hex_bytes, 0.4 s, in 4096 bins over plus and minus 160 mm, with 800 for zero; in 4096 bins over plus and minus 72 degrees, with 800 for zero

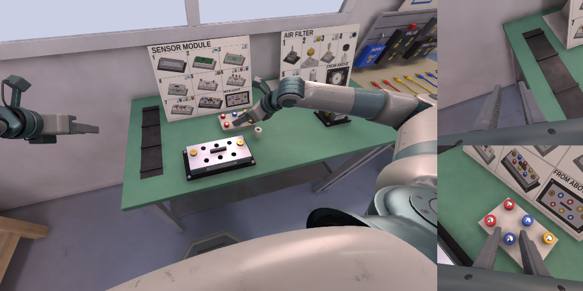R 86 483 498, -48 79 37, 62 1 78, 36. L -434 390 356, -3 79 61, 100 -1 5, 34. Camera 1372, 0 80 60, 100 0 0

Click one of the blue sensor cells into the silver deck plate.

8047FB8037F98067FAFFF800800800800800800BC7
